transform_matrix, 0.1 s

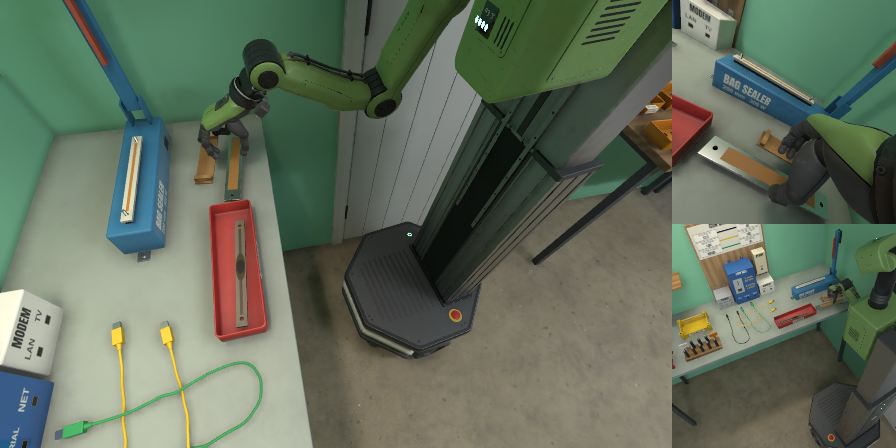R 527 -225 875, 1 3 -100, 96 -29 0, 46, tips 14 16 124, 24 77 126, 7 78 125, -10 40 66. Base. Camera 506 366 1419, -22 -50 -84, -94 35 4
matrix: 0.290 0.957 0.012 0.527 0.956 -0.291 0.029 -0.225 0.032 0.003 -0.999 0.875; gripper: 0.046; thumb: 0.014 0.016 0.124; index: 0.024 0.077 0.126; middle: 0.007 0.078 0.125; ring: -0.010 0.040 0.066
base: 0.000 0.000 0.000

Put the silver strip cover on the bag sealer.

matrix: 0.290 0.957 0.010 0.523 0.957 -0.290 0.031 -0.226 0.032 0.001 -0.999 0.864; ring: -0.010 0.040 0.065
